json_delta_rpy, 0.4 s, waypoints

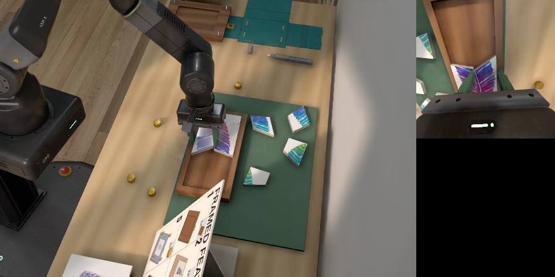R 544 113 44, 7 2 -100, -98 -19 -7, 50. Base. Camera 865 -633 1039, -24 59 -77, 92 39 0

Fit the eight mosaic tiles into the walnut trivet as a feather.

{"arm": {"position": {"x": 0.0, "y": 0.1, "z": 0.3}, "rotation": {"roll": -0.2, "pitch": 0.5, "yaw": 0.0}, "grip": 0.59}, "base": {"forward": -0.2, "left": -0.1, "turn_left": 0.0}}
